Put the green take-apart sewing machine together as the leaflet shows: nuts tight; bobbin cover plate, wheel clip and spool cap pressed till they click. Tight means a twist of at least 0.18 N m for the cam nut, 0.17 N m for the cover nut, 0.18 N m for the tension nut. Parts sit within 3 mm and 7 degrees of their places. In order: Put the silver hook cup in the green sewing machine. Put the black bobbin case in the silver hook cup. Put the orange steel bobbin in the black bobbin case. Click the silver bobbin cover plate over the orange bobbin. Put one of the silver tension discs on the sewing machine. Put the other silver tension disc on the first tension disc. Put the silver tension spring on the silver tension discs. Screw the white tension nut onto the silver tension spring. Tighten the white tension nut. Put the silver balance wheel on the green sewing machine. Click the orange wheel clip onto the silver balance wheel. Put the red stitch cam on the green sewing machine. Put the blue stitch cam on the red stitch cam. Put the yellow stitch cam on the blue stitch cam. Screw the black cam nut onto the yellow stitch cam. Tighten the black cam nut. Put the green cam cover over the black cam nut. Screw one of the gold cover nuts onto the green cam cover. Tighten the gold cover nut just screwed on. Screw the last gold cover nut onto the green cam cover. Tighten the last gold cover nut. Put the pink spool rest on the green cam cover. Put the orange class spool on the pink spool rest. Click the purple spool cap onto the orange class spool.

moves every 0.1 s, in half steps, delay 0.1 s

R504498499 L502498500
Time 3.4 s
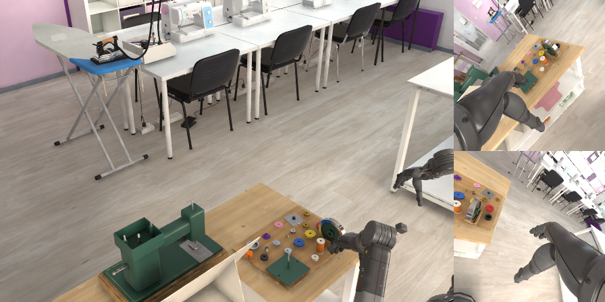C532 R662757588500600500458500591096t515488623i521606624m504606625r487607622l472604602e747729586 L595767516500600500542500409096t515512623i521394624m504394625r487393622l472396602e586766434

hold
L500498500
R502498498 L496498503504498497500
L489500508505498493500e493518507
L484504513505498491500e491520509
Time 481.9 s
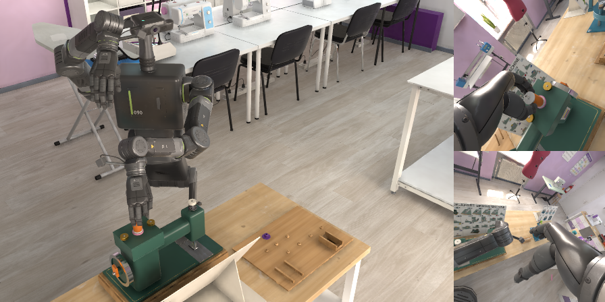C532 R413654580501600500493500400096t515488623i521606624m504606625r487607622l472604602e361649645 L428739537500600500479500598022t515471624i524434625m507435625r490457556l478459551e469719620

Lt501483495i499510498m499509497l500499500
Lt501489497i499506499m499505498
Lt500498500i500501500m500501500l500501500
Lt500501500i500499500m501499500l500501500
Lt500501500i500498500m501498500
Lt500501500i500498500m500498500
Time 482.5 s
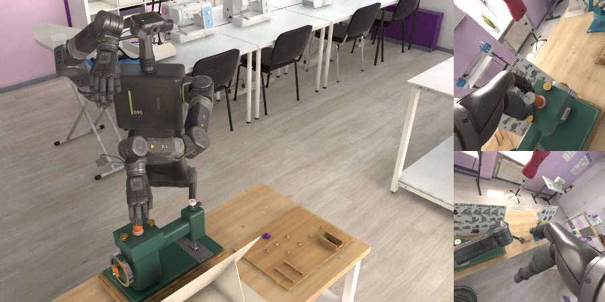C532 R413654580501600500493500400096t515488623i521606624m504606625r487607622l472604602e361649645 L428739537500600500479500598025t515473624i524433625m506434625r490457556l478459551e469719620

Lt500502500i500497500m500497500
Lt500503500i500497500m500496500
Lt500503500m500497500r500501501l501500501
Lt500503500m500498500r500501502l501502503
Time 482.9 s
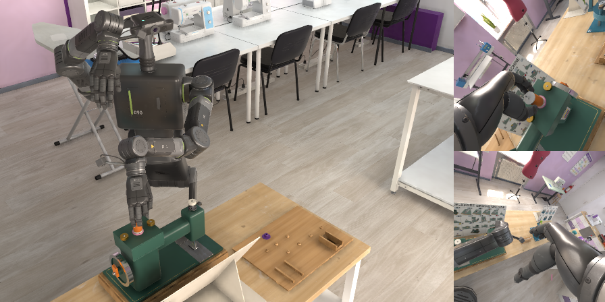C532 R413654580501600500493500400096t515488623i521606624m504606625r487607622l472604602e361649645 L428739537500600500479500598031t515475624i524430625m507430625r490457556l478459551e469719620

Lr500502506l501502505
Li500499500m500499500r500501504l501501503
Lr500501506l501500502
Lr500501505l501500502
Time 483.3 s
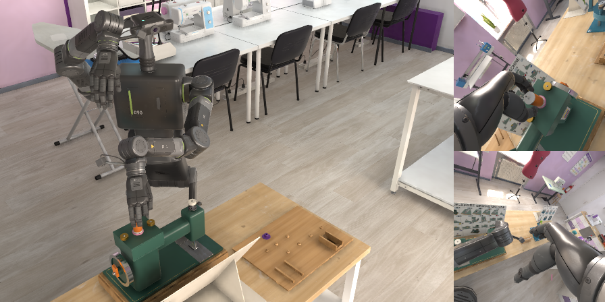C532 R413654580501600500493500400096t515488623i521606624m504606625r487607622l472604602e361649645 L428739537500600500479500598034t515477624i524429625m507429625r490459561l478461555e469719620

Ll500500502
L500494502r500500502
L500488502r500500501l500500502
L498478502
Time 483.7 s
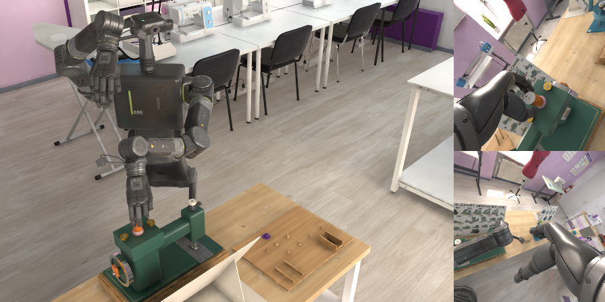C532 R413654580501600500493500400096t515488623i521606624m504606625r487607622l472604602e361649645 L428739537500600500479500598034t515478624i524428626m507428625r490460565l478461557e469719620

L498468502
L499462504l501500501
L501464504
L501470504
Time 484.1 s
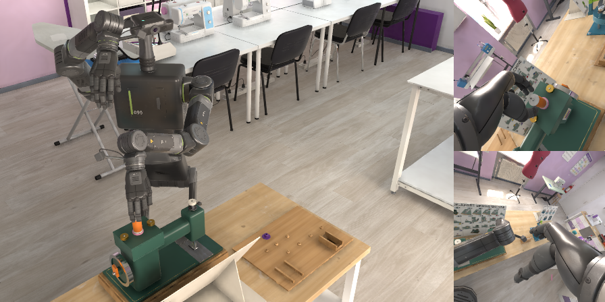C532 R413654580501600500493500400096t515488623i521606624m504606625r487607622l472604602e361649645 L428733537500600500479500598034t515478624i524428626m507428625r490460566l479461559e468716619

L500482502
hold
hold
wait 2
L517496503t500496500i500505500m500504500
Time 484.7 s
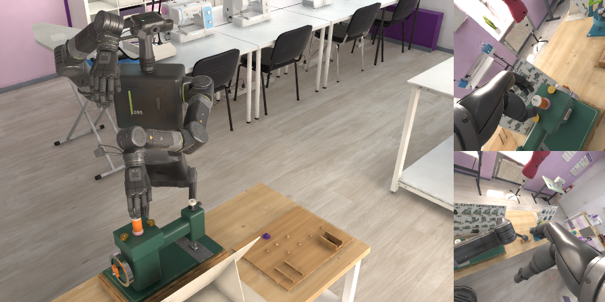C532 R413654580501600500493500400096t515488623i521606624m504606625r487607622l472604602e361649645 L428730537500600500479500598034t515478624i524428626m507428625r490460566l479461559e467713619

L537494506500502502500
L560494511501504506500m500504500
L577498516502506510500t501495499i499503499
L595500524500506512500t500499500i500501500e591538512
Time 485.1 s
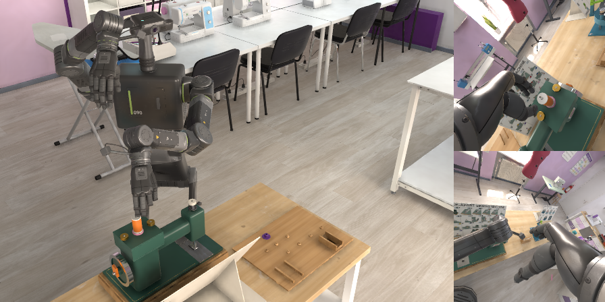C532 R412654580501600500493500400096t515488623i521606624m504606625r487607622l472604602e361649645 L434730537498600500481500598027t515474624i524433626m507432625r490460566l479461559e473716619

L604504533500508514500t500497499i499502499m500502499e603544523
L610508544500510514500t501493499i500504500m500504499r500500497l500500498e606548532
L607512550500512514500t500501500i500499500m500500501r500499500l500500501e603548541
L602518557500512516500t500503501m500499501r500500501l500500501e599550550
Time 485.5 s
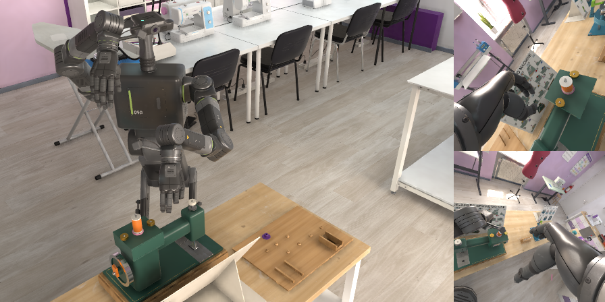C532 R413654580500600500493500400096t515488623i521606624m504606625r487607622l472604602e361649645 L454731543489599500486499599021t515470623i523435625m507434624r490460566l479461559e493724623

L597524562500510516500
L593530567500510514500
L587534567500510512500
L584540570502508510500
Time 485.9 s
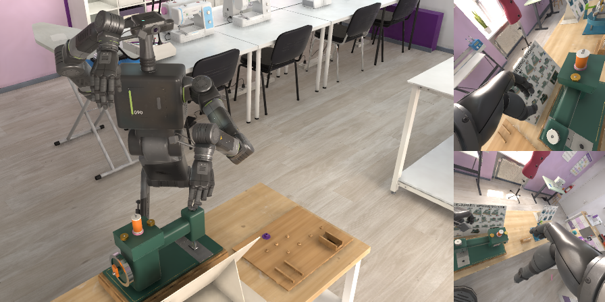C532 R413654581500600500493500400096t515488623i521606624m504606625r487607622l472604602e361649645 L474736555479598500493499600025t515473624i524433625m507433625r490460566l479461560e512735635

L578546571501506508500
L576552571501504506500
L574556572
L570560570
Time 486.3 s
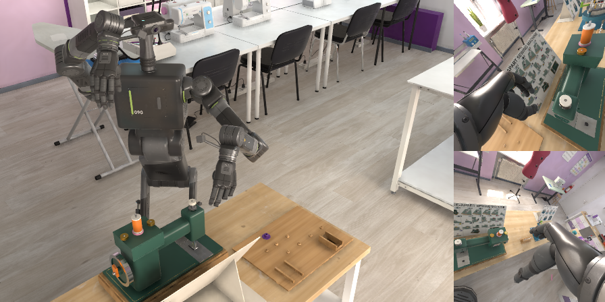C532 R413654581500600500493500400096t515488623i521606624m504606625r487607622l472604602e361649645 L490745569473596501498498600025t515473624i524433625m507433625r490460566l479461560e527743652

L565564569502498498500
L563568565501496494500
L562572563501494492500
L560576560502492490500
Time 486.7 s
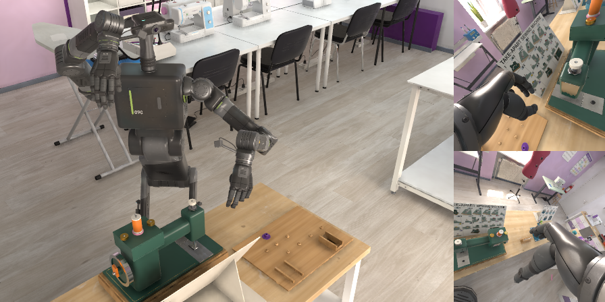C532 R413654581500600500493500400096t515488623i521606624m504606625r487607622l472604602e361649645 L504758582474597501497498600025t515473624i524433625m507433625r490460566l479461560e537747672

L559578556502492486500
L558582550502490484500e504518578
L560584547502490484500
L557588542502490484500
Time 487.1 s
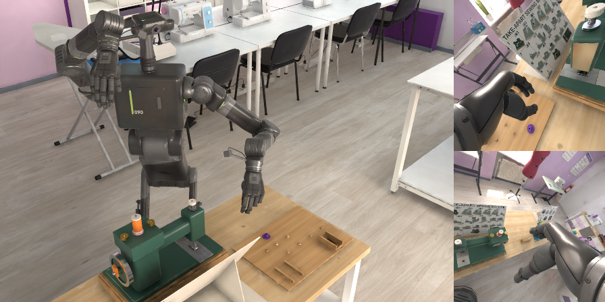C532 R413654581501600500493500400096t515488623i521606624m504606625r487607622l472604602e361649645 L517774593483599500491498600025t515473624i524433625m507433625r490460566l479461560e541749690

L558588538502490484500
L557590532502490484500
L555588526500490486500
L547582519500492488500
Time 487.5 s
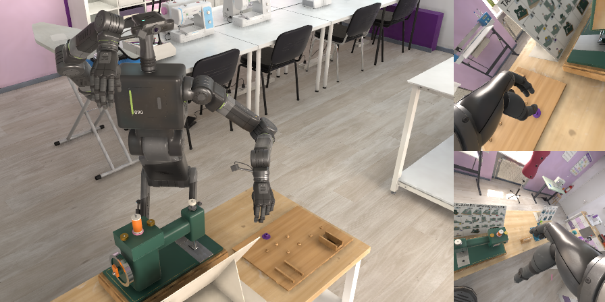C532 R413654581501600500493500400096t515488623i521606624m504606625r487607622l472604602e361649645 L529792601493600500484499599025t515473624i524433625m507433625r490460566l479461560e539753702

L538570512500492490500
L523552507
L510538502
L502520502
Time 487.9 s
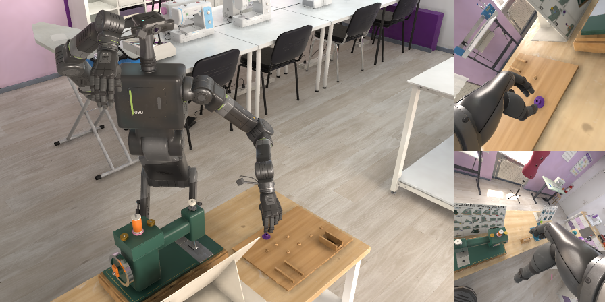C532 R413654581500600500493500400096t515488623i521606624m504606625r487607622l472604602e361649645 L538807603500600500479500598025t515473624i524433625m507433625r490460566l479461560e536757705

L498506500
hold
hold
hold
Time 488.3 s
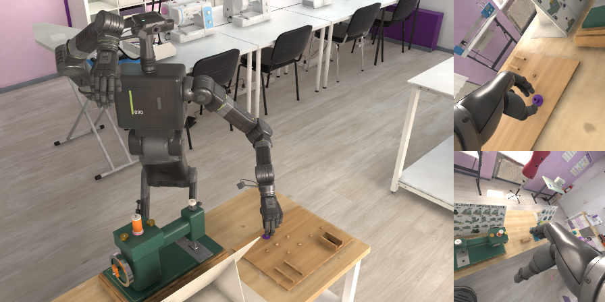C532 R413654581500600500493500400096t515488623i521606624m504606625r487607622l472604602e361649645 L538810603500600500479500598025t515473624i524433625m507433625r490460566l479461560e535758705

hold
hold
L498496498
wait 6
L498504500
L496512501
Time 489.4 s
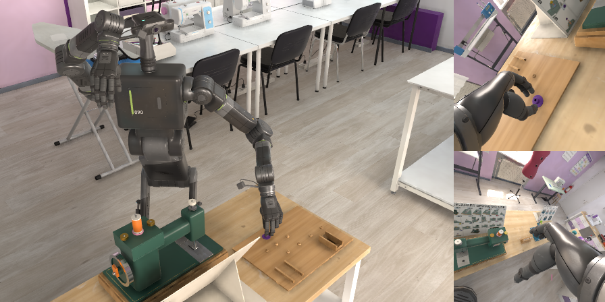C532 R413654581500600500493500400096t515488623i521606624m504606625r487607622l472604602e361649645 L538810603500600500479500598025t515473624i524433625m507433625r490460566l479461560e535758705

L496518501
L498516500
L498514500
L498512502
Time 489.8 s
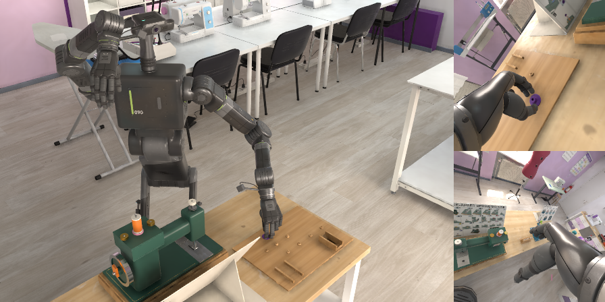C532 R413654581500600500493500400096t515488623i521606624m504606625r487607622l472604602e361649645 L538814603500600500479500598025t515473624i524433625m507433625r490460566l479461560e534759705

hold
hold
hold
Lt500497500i500502500m500503500
Lt500495500i500504500m500505500
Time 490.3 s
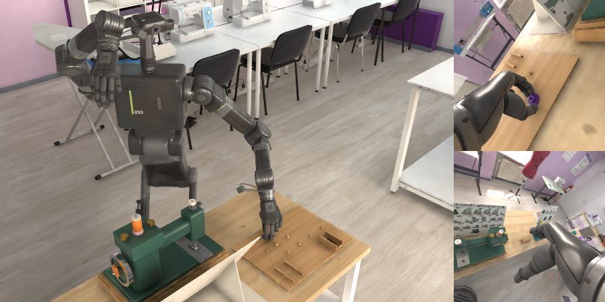C532 R413654581500600500493500400096t515488623i521606624m504606625r487607622l472604602e361649645 L538815603500600500479500598025t515473624i524433625m507433625r490460566l479461560e533760705

Lt500495500i500504500m500505500
Lt500495500i500504500m500505500
L498498500t500496500i500504500m500505500
Lt500501500i500504500m500501500
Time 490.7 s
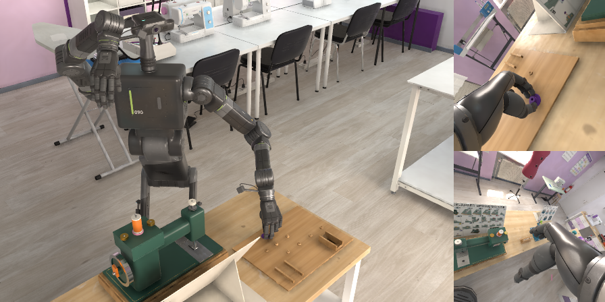C532 R413654581500600500493500400096t515488623i521606624m504606625r487607622l472604602e361649645 L538815603500600500479500598016t515468625i524438625m507438626r490460566l479461560e533760705

Li500505500
Lt500494498i500501499m500504498r500500499
Lt501485496i499504498m499508497r500500497l500500498
Lt501481494i498506497m499510496l501500497
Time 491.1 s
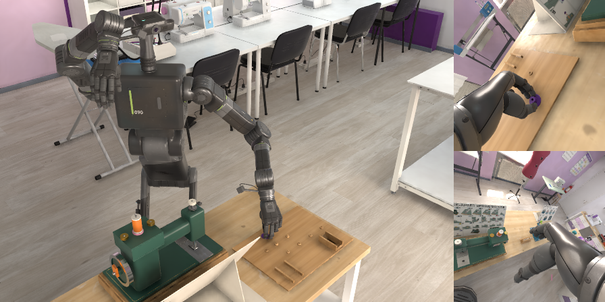C532 R413654581500600500493500400096t515488623i521606624m504606625r487607622l472604602e361649645 L538815603500600500479500598015t515469625i524441625m507439626r490460566l479461560e533760705

Lr500500497
Lr500500497l501499497
Li499507498r500500497
Lr500500497l500500498
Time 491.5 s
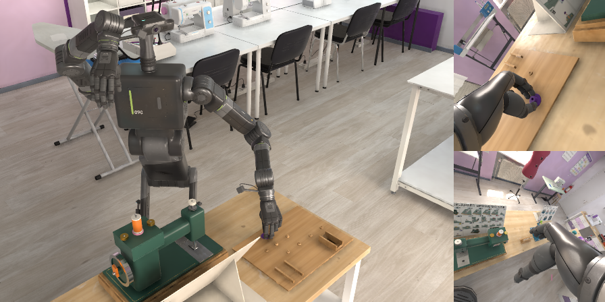C532 R413654581500600500493500400096t515488623i521606624m504606625r487607622l472604602e361649645 L538815603500600500479500598013t516468624i523440625m506439626r490460562l479460556e533760705

Lr500500497l500500498
hold
L498490500r500499497l500499498
L496474499
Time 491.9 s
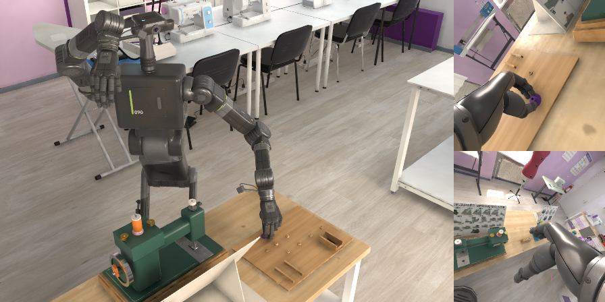C532 R413654581500600500493500400096t515488623i521606624m504606625r487607622l472604602e361649645 L538815603500600500479500598013t516467624i524440625m506439626r490460559l479460554e533760705

L487454492
L471440482498502502500r500499499l500499498
L457426468496504503500
L445416460495504505500
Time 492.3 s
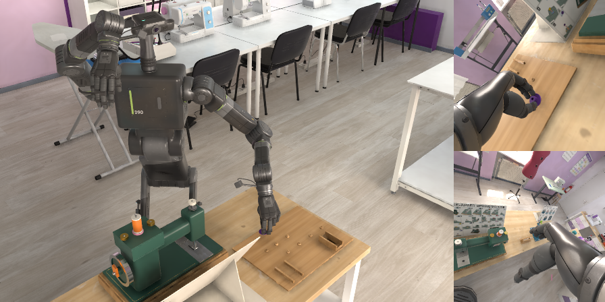C532 R413654581500600500493500400096t515488623i521606624m504606625r487607622l472604602e361649645 L534806601499600499480500598013t516467624i524439625m506439626r490459557l478459552e534758704

L438412455495504507500r499499499
L436410453493506509500
L438410451493506509500
L436408451493506509500
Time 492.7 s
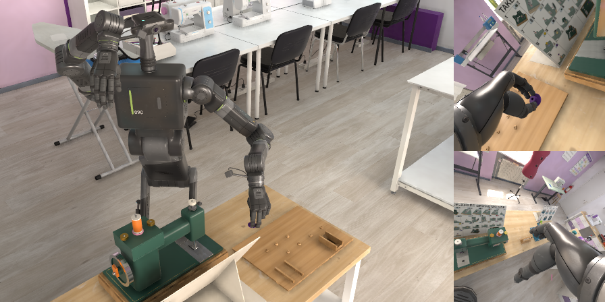C532 R413654581500600500493500400096t515488623i521606624m504606625r487607622l472604602e361649645 L522789591494600495483504598013t516467624i524439625m506439626r490458556l478459551e535757695

L436410451493506507500
L436412449493506507500
L433412448493504507500
L433412448495504507500
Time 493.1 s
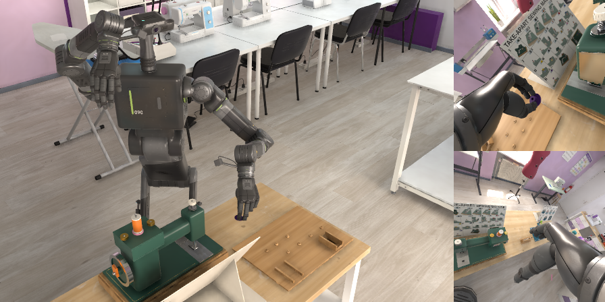C532 R413654581500600500493500400096t515488623i521606624m504606625r487607622l472604602e361649645 L510772581489599491486507599013t516467624i524439625m506439626r490458556l478459551e534756681

L432416450495504505500
L429416448497502505500
L427418446
L427418445
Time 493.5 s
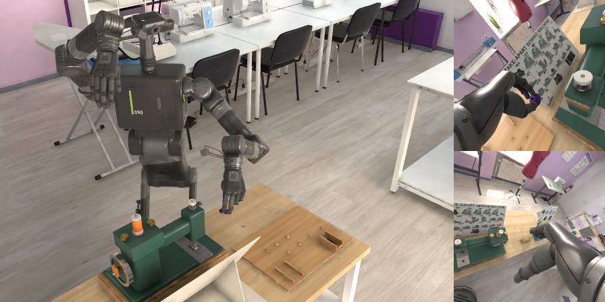C532 R413654580500600500493500400096t515488623i521606624m504606625r487607622l472604602e361649645 L496755570485598489488509599013t516467624i524439625m506439626r490458556l478459551e528753663

L425422445500500498500
L421424445501498496500
L417430446503496495500
L413434445503496495500
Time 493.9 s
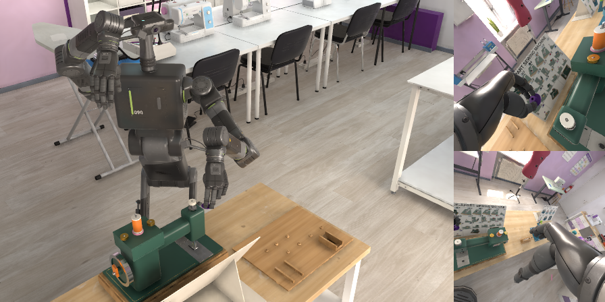C532 R413654580500600500493500400096t515488623i521606624m504606625r487607622l472604602e361649645 L481740558487599490487508599013t516467624i524439625m506439626r490458556l478459551e516745644

L407442446503496493500
L401448446505496491500
L395458451507494491500t501481493i499509497m500511495r500499499
L392466456505494493500t501478493m500512495
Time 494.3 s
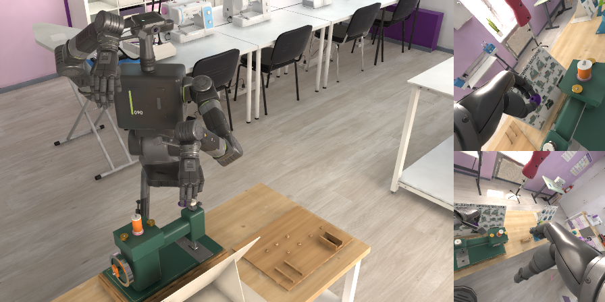C532 R413654580500600500493500400096t515488623i521606624m504606625r487607622l472604602e361649645 L463730547492599494485505599013t516467624i524439625m506439626r490458556l478459551e499733628

L387476463505494493500t501476491i498511496m500513494e407434464
L388486467505494491500m499513494e413428473
L395492474505496491500
L408496480503496495500
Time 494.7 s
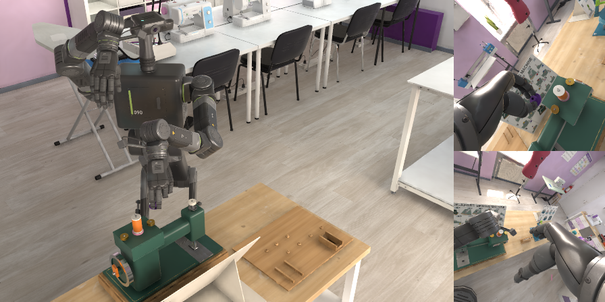C532 R413654581500600500493500400096t515488623i521606624m504606625r487607622l472604602e361649645 L441726539498600498481501598013t517467625i524439625m506439626r490457556l478459551e481719620

L427504487502498498500
L450510493500498498500
L473510498t500480493i499509497m500511495
Lt500483494i499508497m500510495
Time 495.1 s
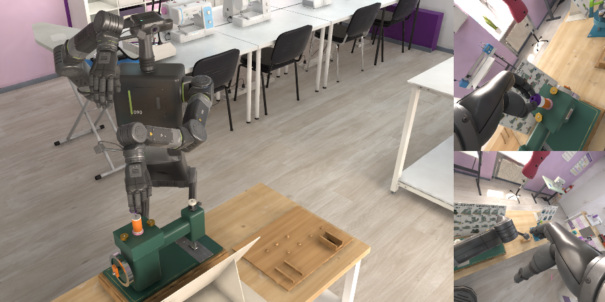C532 R412654580501600500493500400096t515488623i521606624m504606625r487607622l472604602e361649645 L428727536500600500479500598013t517467625i523439625m506439626r490457556l478459551e467711619

hold
hold
hold
hold
hold
